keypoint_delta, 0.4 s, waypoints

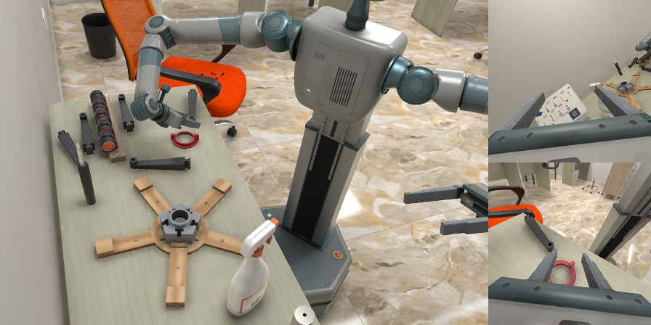R -110 993 1261, 52 61 60, 76 0 -65, 62. L 432 626 554, -99 7 -15, -11 41 90, 128. Base. Camera 1092, 6 68 73, 100 -9 0

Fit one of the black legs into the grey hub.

R536511639394500504431500579 L500500500500500500500500500 B500500500
